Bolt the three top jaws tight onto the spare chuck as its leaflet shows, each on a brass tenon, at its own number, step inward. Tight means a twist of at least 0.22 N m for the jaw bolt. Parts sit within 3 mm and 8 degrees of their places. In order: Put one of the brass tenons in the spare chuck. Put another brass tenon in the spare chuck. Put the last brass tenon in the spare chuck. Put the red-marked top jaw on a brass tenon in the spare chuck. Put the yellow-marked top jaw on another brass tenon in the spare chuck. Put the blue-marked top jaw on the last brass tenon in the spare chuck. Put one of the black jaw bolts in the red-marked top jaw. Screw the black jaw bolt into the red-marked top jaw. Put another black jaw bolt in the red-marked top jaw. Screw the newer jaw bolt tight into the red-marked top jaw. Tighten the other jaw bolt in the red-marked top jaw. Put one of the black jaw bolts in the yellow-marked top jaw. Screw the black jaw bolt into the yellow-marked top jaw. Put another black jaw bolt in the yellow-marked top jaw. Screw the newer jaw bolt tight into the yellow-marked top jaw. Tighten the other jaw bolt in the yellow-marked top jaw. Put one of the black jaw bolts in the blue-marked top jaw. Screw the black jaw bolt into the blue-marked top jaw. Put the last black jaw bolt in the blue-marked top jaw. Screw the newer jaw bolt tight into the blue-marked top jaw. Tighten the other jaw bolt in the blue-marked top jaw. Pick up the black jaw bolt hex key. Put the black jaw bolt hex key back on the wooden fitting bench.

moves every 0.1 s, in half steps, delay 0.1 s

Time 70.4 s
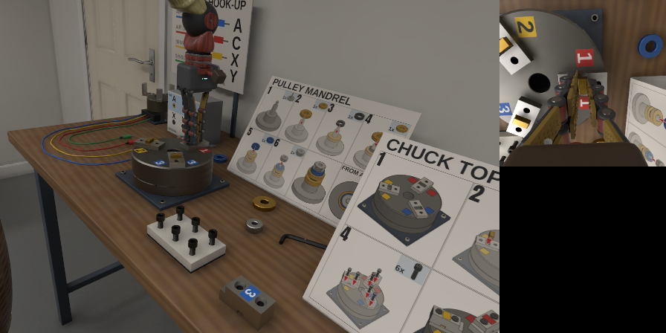C524 R473572454501600500569500572011e412438398

hold
R500504502
R500504500
R500502498502498500500
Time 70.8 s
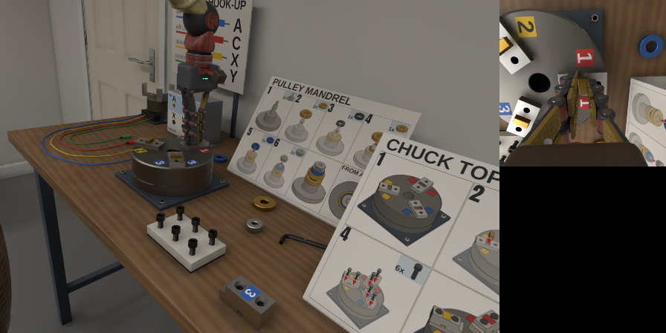C524 R473572454500600499569500572011e413439398

R501502496
R499502494
hold
hold
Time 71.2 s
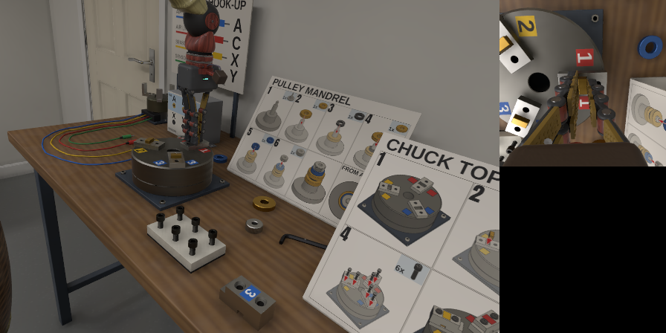C524 R473572454500600500568500573011e413438397

R501502494
R502502492
R500502492
R500502490498500500500
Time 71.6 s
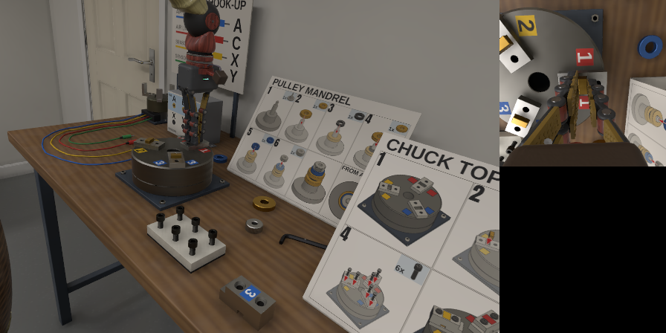C524 R473572454500600501568500573011e413438397

R501504488
R501504486
R499496498500500500500
hold
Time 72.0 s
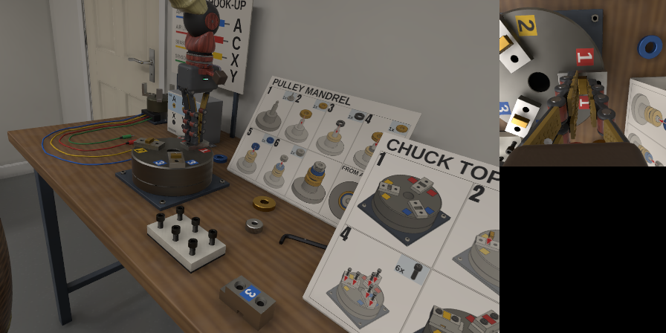C524 R473572454500600501568499573011e413438396

hold
hold
hold
R499496496500500500513
hold
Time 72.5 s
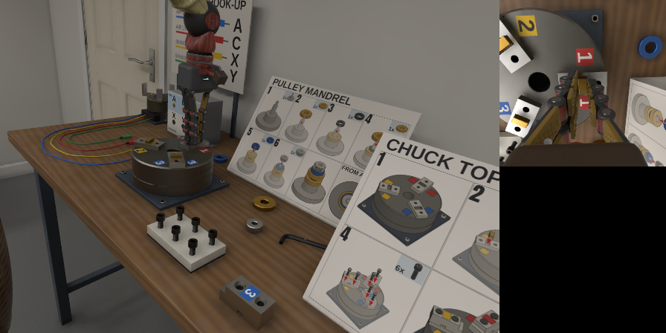C524 R473572454499600501568500573011e413438397

hold
hold
R499494498
hold
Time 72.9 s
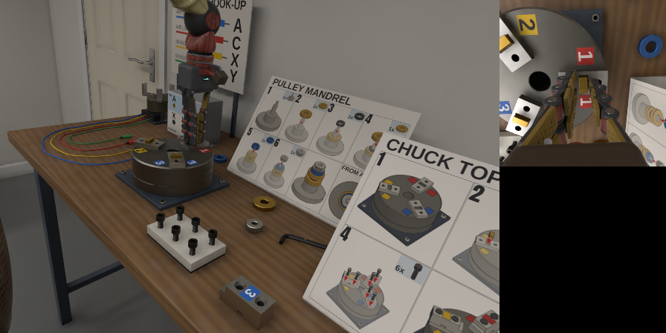C524 R473572453499600501569500573021e413438396

hold
hold
hold
R498482500
R497464505
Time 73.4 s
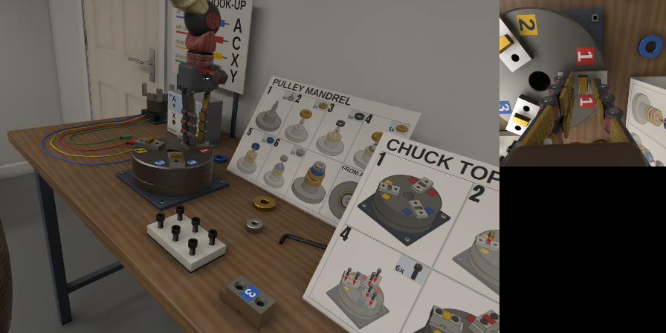C524 R473572454499600501568500573024e413438396

R486450532502508499500
R477446560504520501530
R469444585506530501500
R464448598508538502500
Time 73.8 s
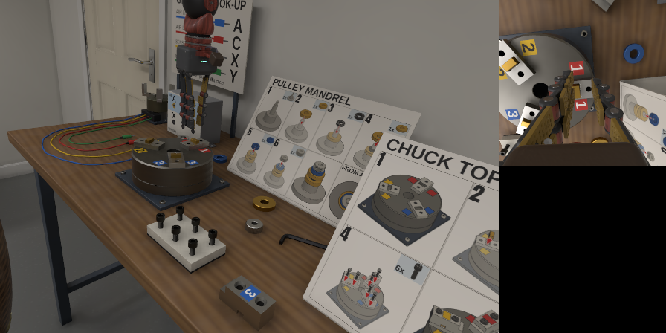C524 R470561463499600503575498566024e409435397

R461452604507540504500
R461464602509540504500
R463496600509542504500
R466534590507542504500
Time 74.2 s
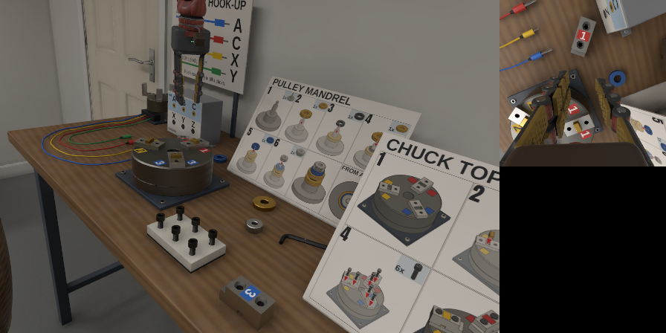C524 R462553485499600509592497540040e405436404

R474570566507538504500
R484590539509534504500
R492586517507526504500
R497568503504514501500
